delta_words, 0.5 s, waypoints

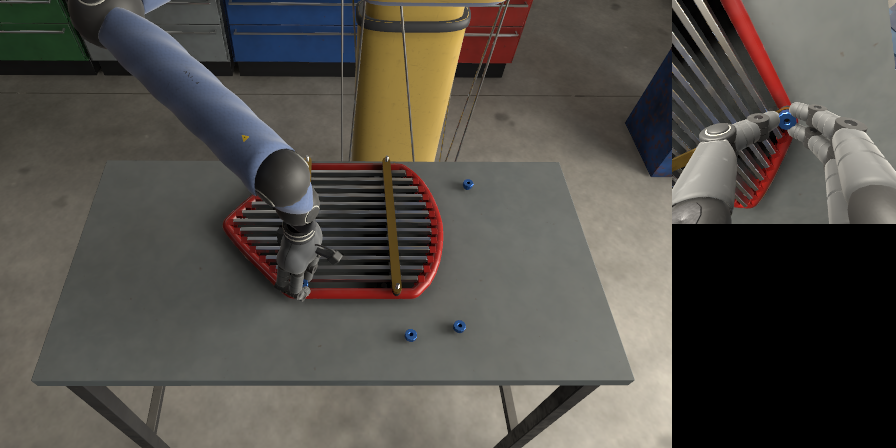R -59 963 549, 0 100 0, -49 0 -87, 10, tips 0 -17 175, 15 16 177, -15 16 177. Base. Camera 1881, 1 81 59, 100 -1 0

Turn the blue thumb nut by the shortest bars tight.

R left 1 up 2 ccw 9 open 8t500497500i500503500m500504500 B500500500
